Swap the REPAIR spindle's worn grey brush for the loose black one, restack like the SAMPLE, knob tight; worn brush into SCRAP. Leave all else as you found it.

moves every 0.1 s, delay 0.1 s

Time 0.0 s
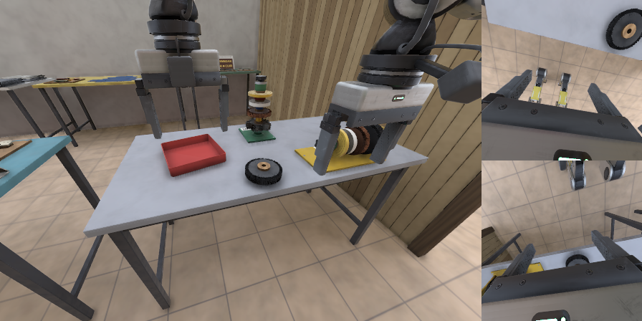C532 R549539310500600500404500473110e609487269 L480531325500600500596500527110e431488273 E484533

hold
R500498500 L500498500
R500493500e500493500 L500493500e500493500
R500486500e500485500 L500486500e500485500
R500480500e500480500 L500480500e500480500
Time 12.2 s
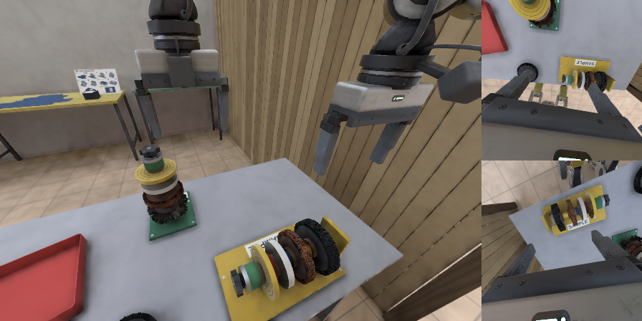C532 R549539310500600500404500473110e609487269 L480531325500600500596500527110e431488273 E484533

B504500515
B504500515
B504500514
B504500513
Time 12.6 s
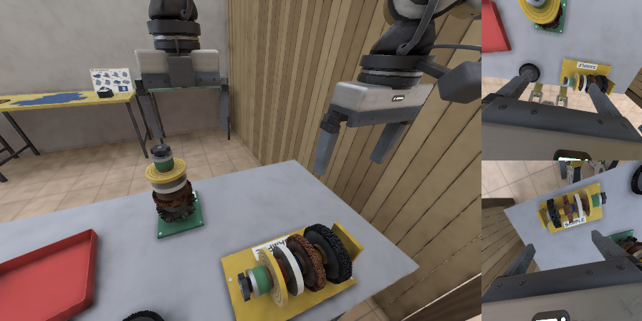C532 R549539310500600500404500473110e609487269 L480531325500600500596500527110e431488273 E484533

B503500511
B503500510
B503500509
B502500508
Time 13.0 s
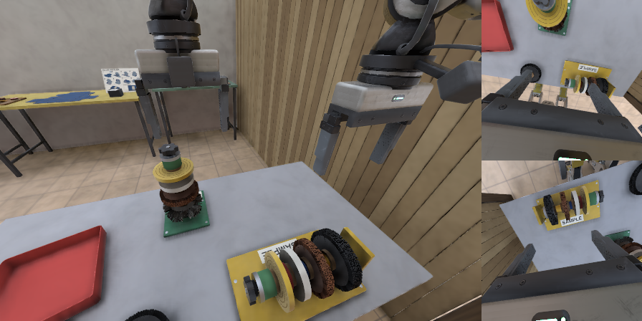C532 R549539310500600500404500473110e609487269 L480531325500600500596500527110e431488273 E484533

B502500506
B502500505
B501500504
hold
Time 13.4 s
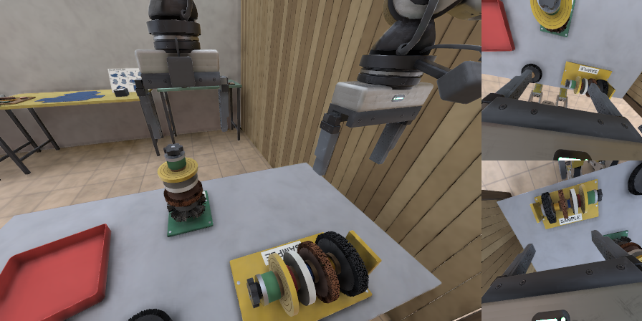C532 R549539310500600500404500473110e609487269 L480531325500600500596500527110e431488273 E484533

hold
hold
R500500500
hold
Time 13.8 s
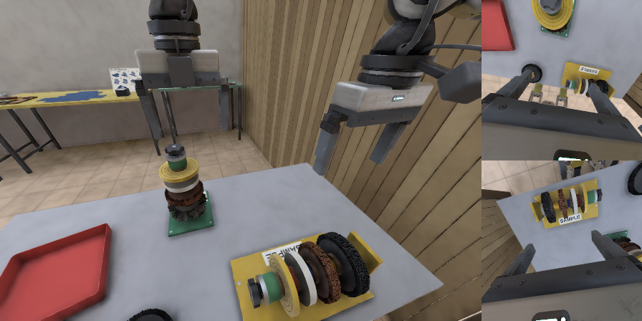C532 R549539310500600500404500473110e609487269 L480531325500600500596500527110e431488273 E484533

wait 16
E505503
E524513
E548527
E562534
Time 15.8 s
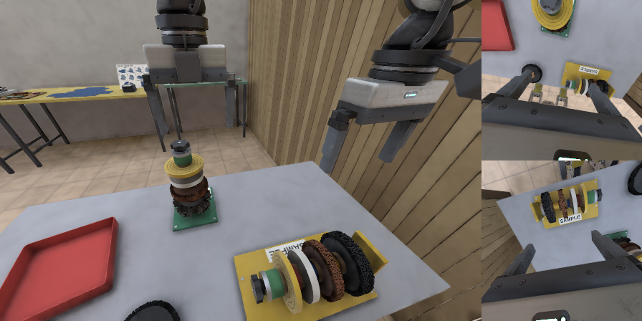C534 R553539307500600500402500478110e611487264 L485530326500600500598500522110e433487277 E487535

E554530
hold
hold
hold
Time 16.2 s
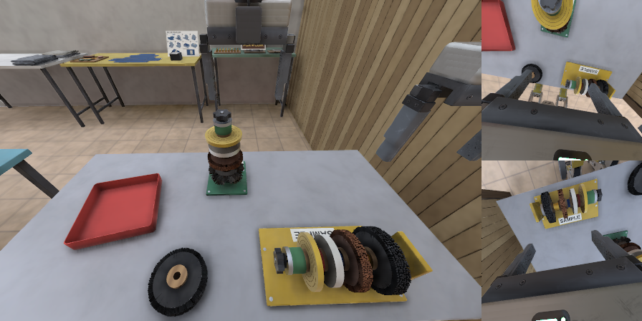C541 R569536296500600500400500499110e616484242 L506528329500600500600500500110e445485291 E500541

hold
hold
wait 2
R501501501501502501460 L497504506500501500464
R502502503502505502500 L493508514500502500500
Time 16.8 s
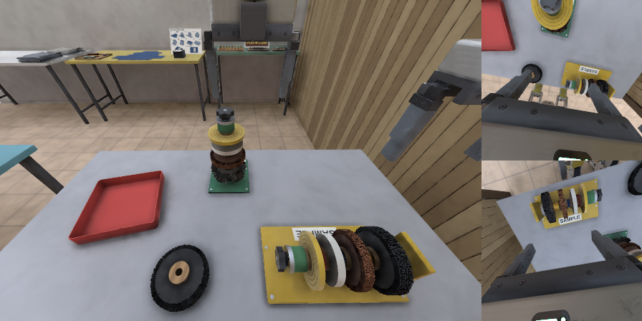C541 R569536296500600501400500501110e616484241 L507528329500600500600500499110e446485292 E500542

R502503506503508503500 L488515525500504500500
R503504508505511504500 L483521534500506500500
R505505511507515505500 L478527543500508500500
R507506513508518507500 L476530548500509500500
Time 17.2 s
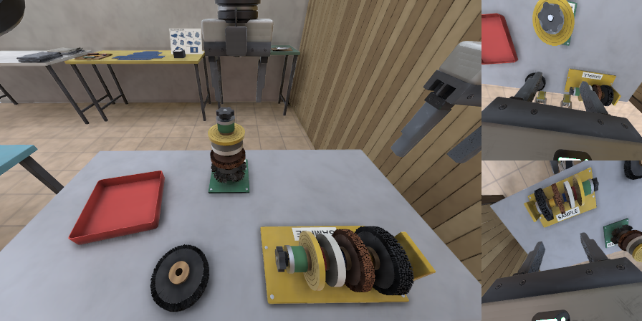C541 R571538298495600507401494515070e618487239 L500535341500600500600500492074e445490296 E500542

R508508515509521508500 L477528545500508500500
R508508516509523510500 L480524539501506500500
R508508517509524512500 L486517528501505500500
R508508517509523513500 L492510517
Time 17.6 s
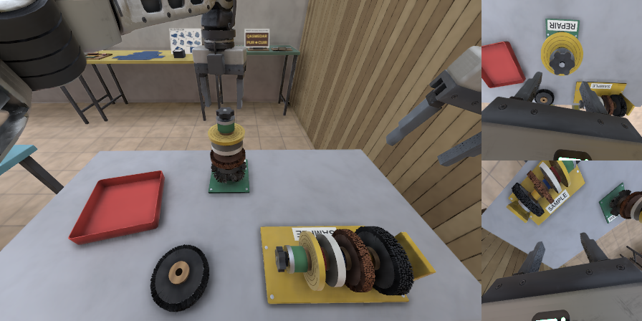C541 R574541305486596523413477544070e624494235 L491547360501600499598499481074e448501302 E500542

R509508516509523513500 L497504508501501501500
R509507516508522514500 L499501503
R508506515506520514500e511539498
R507506514505517513500e506528496
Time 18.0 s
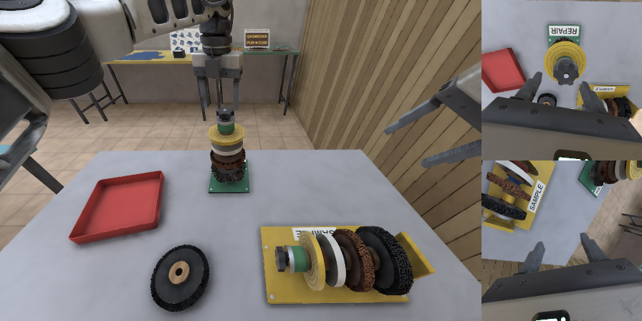C541 R578544313478588541440454565070e630510232 L489549363500600500598500479074e451505303 E500542

R506506513505516513500e501506486
R507506514505518516500e497489478
R509506515505519519500
R510507516505519520500
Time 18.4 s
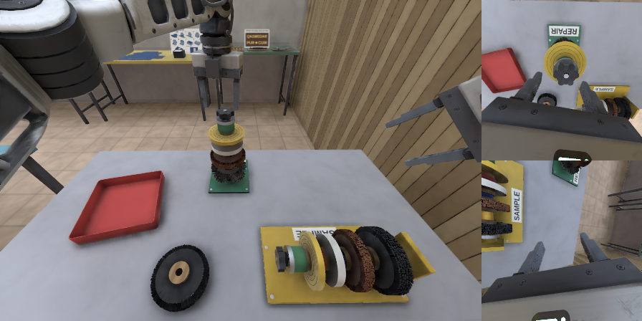C541 R581547319471578555471438573070e631515227 L489549363500600500598500479074e451505303 E500542

R510507516505518521500
R509506516504517522500
R509506516504516522500
R510506516503515523500
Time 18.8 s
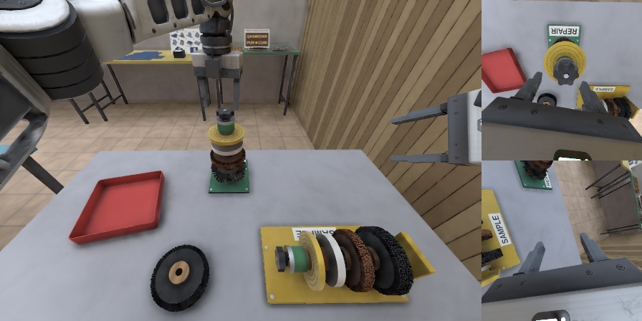C541 R585550326464563568513431571070e629511221 L489549363500600500598500479074e451505303 E500542

R510506515503514524500
R509506515503513525500
R509505515503511524500
R508505514502510522500
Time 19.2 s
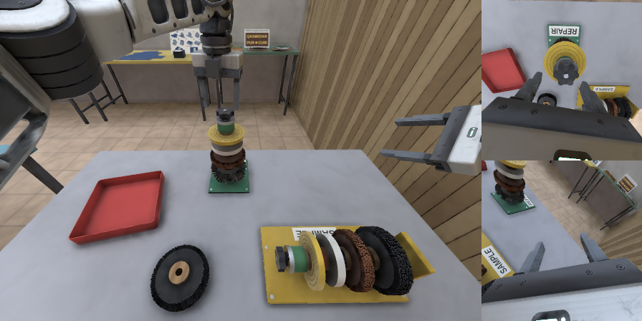C541 R590553334458543580555442560070e630517221 L489548363500600500598500479074e451505303 E500542

R507505512501508519500
R506504509501506516500
R505502507501504513500
R504502505501503509500
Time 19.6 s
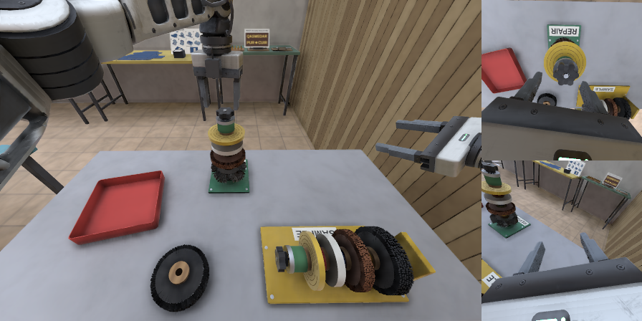C541 R593554338457532585573457553070e631522222 L489549363500600500598500479074e451505303 E500542

R501502503501502505500
hold
R500500500
hold
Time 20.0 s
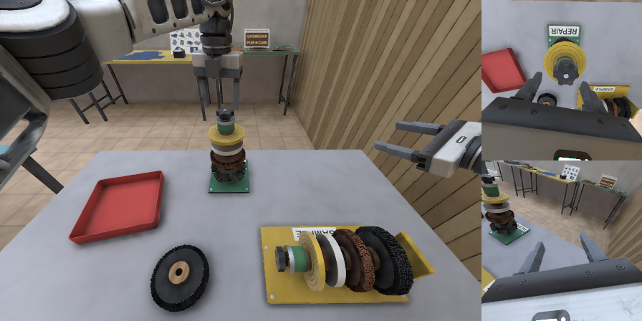C541 R593555339457528586577461551070e632525222 L489549363500600500598500479074e451505303 E500542

hold
R498501500500499501492 L501502500500495500486
R496502501 L501504501500488500500
R492504502500498501500 L502508502500478500500
R488506503500496502500 L503510502500469500500
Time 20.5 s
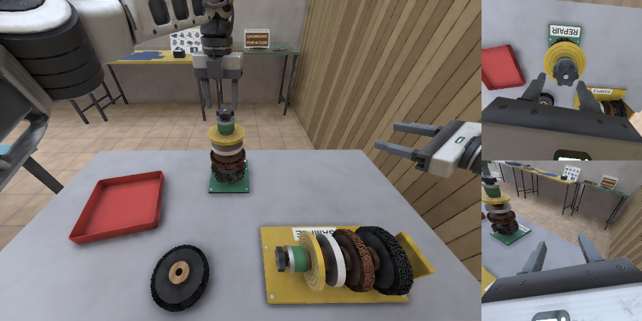C541 R592555339456528585577462552062e632526223 L490549363500600500599500488060e451505303 E500542

R485508504500495503500 L503511502500465500500
R482510505500495503500 L503511503500466500500
R479514507500494503500 L502513504500474500500
R476515507500493504500 L501506502500483500476e502499499
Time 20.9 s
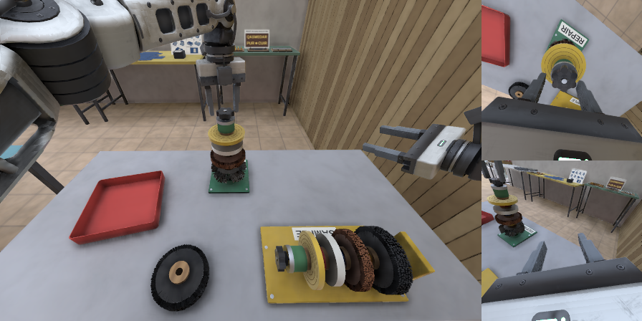C541 R585560341448525582574465558062e633530230 L491555364500600500591500541060e453507304 E500542

R473514506500492505500 L500501500500492500500
R471516507500491505500 L499499500500494500500
R470517508500491505500 L499499500500475500500
R470518507499491505500 L499499500500452500500
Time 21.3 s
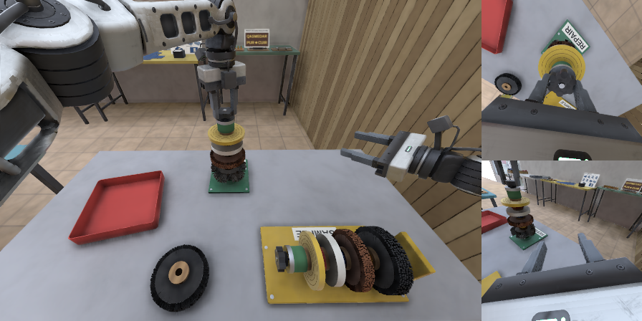C541 R574565344438522575569470566062e632532238 L492555364500600500585500552046e454507303 E500542

R470516507499491505500 L499499500500442500500
R470516507499491506500 L499499499500440500500
R470516507499491506500 L499499499500440500500
R470516507499491505500e490509529 L499499499500441500500
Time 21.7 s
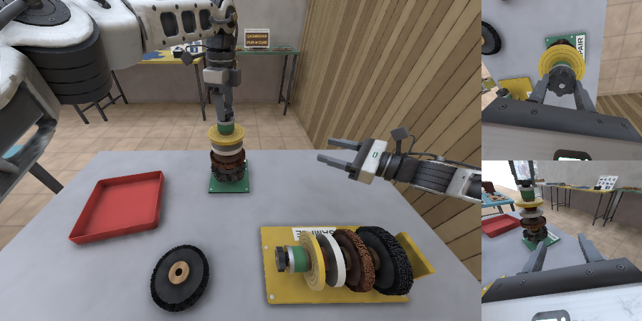C541 R561573347426517566562476575062e630535251 L492555364500600500523500597046e454506303 E500542

R470517506498491505500e487510531 L499499499500441500500
R470516507498491505500e486510529 L499499499500441500500
R471517506498491505500 L499499499500441500500
R471516506498491504500 L499499499500441500500e503495498
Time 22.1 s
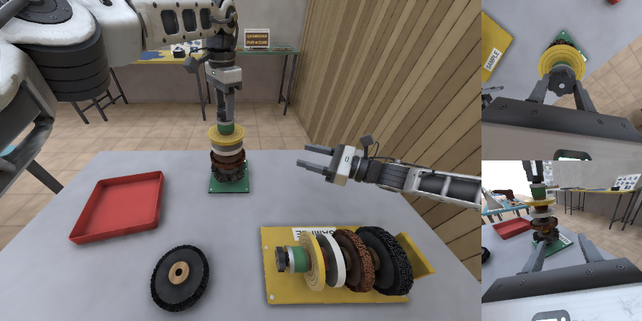C541 R548581350417512554552483584062e624540265 L492555365500600500438500579046e454505302 E500542

R471517506497491504500 L499499499500440500500
R471516507497490505500 L499499499500440500500
R471517506497490505500 L499499499500441500500
R471516506497491504500 L499499499500441500500
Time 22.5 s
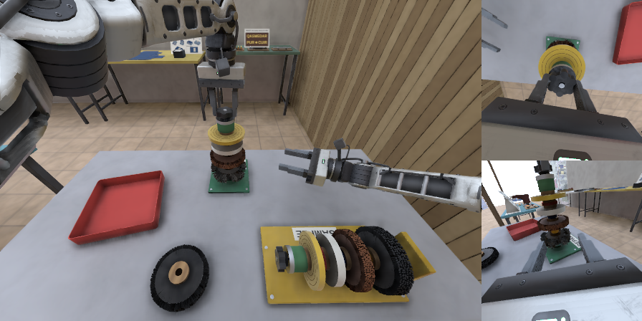C541 R535588354409507541540490591062e615547277 L492555365500600500400500500046e456503302 E500542

R473515506497492504500 L499499499500441500500
R475514506498492503500 L499499499500441500500e498501501
R478513505498493503500 L499499499500441500500
R481511504498494503500 L499499499500441500500
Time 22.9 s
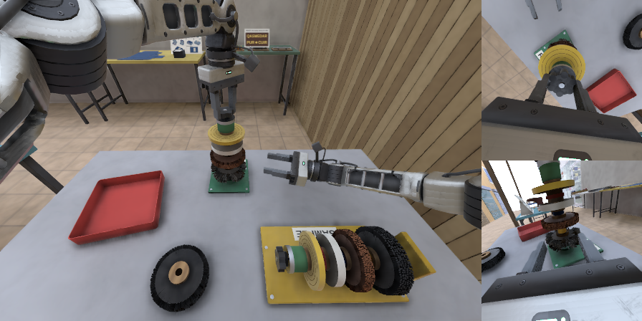C541 R522595357404503526526496596062e600555289 L491555365500600500446500416046e456503302 E500542

R486508503498495502500 L500499499500441500500e499500500
R488506503498496501500 L500499499500442500500
R492505502499498501500 L500499499500448500500
R495504501500499501500 L500499499500458500500
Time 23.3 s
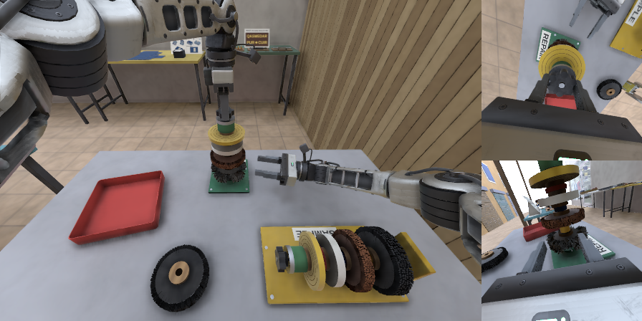C541 R516599358402501520520500598062e593558292 L492555364500600500521500402046e456503302 E500542

R497501500500499500500 L499499499500475500500
hold
R500499500
hold
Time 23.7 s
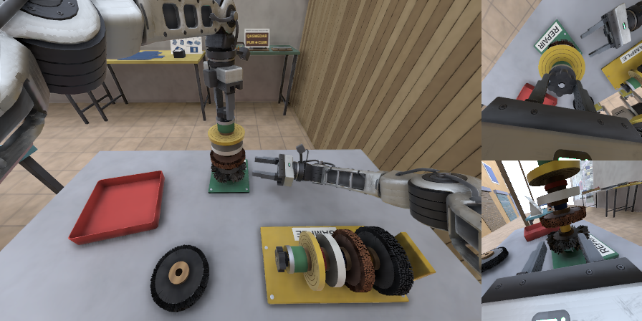C541 R514600358402500518518500598062e590559293 L491555364500600500558500418046e456503301 E500542

L500500500500500500500
hold
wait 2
R499500500 L499500499500501500514
R498500501 L499499499500506500500
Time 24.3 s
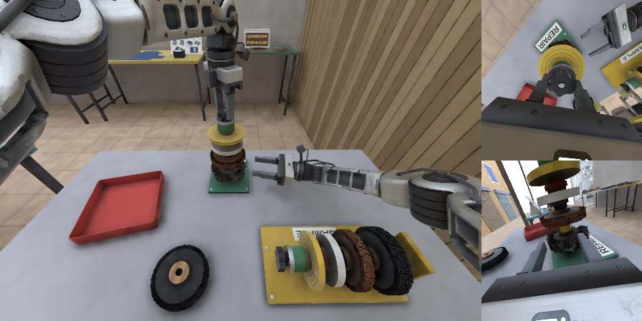C541 R515600358402500518518500598062e590559293 L491555365500600500558500419046e456503302 E500542

R496500502 L500499500500526500500
R494501503 L501500500500547500500
R492501504 L500501500500557500500
R491501504 L499500500500559500500
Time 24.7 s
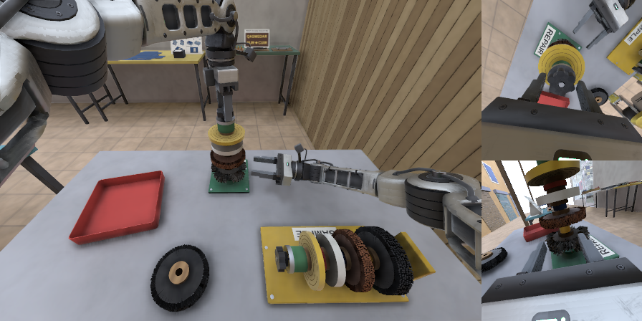C541 R513600359402500518518500598062e589559294 L491555364500600500524500403060e456503302 E500542

R489501504 L500500500500559500500
R488501505 L501500500500559500500
R487500505 L500500500500559500500
R486500504 L499500500500559500500
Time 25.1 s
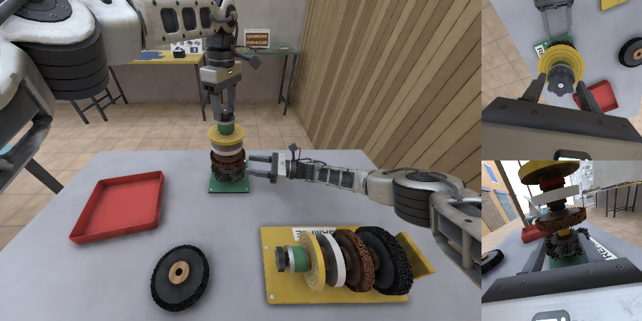C541 R508600361402500518518500598062e584560295 L491555364500600500439500421060e454505303 E500542

R485501504 L500500500500559500500
R486501504 L501500500500559500500
R486500502 L500500501500559500500
R487500502 L500500500500559500500
